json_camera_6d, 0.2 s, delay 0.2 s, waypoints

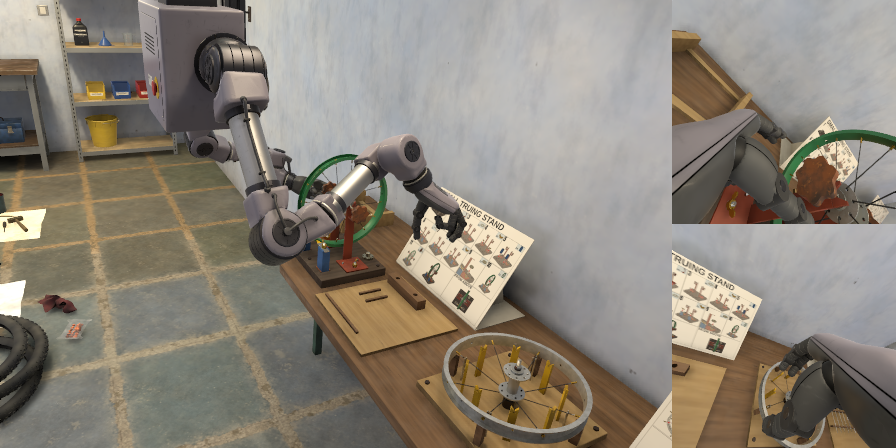R 227 24 1181, -6 90 43, 99 2 10, 64, tips 14 7 124, 24 86 125, 5 87 126, -11 40 66, -27 38 60. L -31 -110 1813, 61 42 -68, -74 -1 -67, 96, tips 15 12 123, 26 -103 125, 5 -106 125, -11 -40 66, -27 -37 60. Base. Camera 871, 6 -90 -42
{"right": {"position": [0.227, 0.024, 1.181], "rotation": [-0.086, -0.430, 0.899, 0.995, 0.017, 0.103], "gripper": 0.064, "thumb": [0.014, 0.007, 0.124], "index": [0.024, 0.086, 0.125], "middle": [0.005, 0.087, 0.126], "ring": [-0.011, 0.040, 0.066], "little": [-0.027, 0.038, 0.060]}, "left": {"position": [-0.031, -0.110, 1.813], "rotation": [0.290, -0.909, -0.298, -0.740, -0.015, -0.673], "gripper": 0.096, "thumb": [0.015, 0.012, 0.123], "index": [0.026, -0.103, 0.125], "middle": [0.005, -0.106, 0.125], "ring": [-0.011, -0.040, 0.066], "little": [-0.027, -0.037, 0.060]}, "base": [0.000, 0.000, 0.000]}

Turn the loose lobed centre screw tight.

{"right": {"position": [0.227, 0.024, 1.180], "rotation": [-0.085, -0.429, 0.899, 0.994, 0.023, 0.105], "gripper": 0.066, "thumb": [0.014, 0.007, 0.124], "index": [0.024, 0.085, 0.125], "middle": [0.005, 0.087, 0.126], "ring": [-0.012, 0.041, 0.065], "little": [-0.027, 0.038, 0.060]}, "left": {"position": [-0.032, -0.116, 1.805], "rotation": [0.513, -0.850, -0.118, -0.658, -0.301, -0.690], "gripper": 0.084, "thumb": [0.015, 0.002, 0.124], "index": [0.024, -0.094, 0.126], "middle": [0.005, -0.095, 0.125], "ring": [-0.011, -0.040, 0.067], "little": [-0.027, -0.037, 0.060]}, "base": [0.000, 0.000, 0.000]}
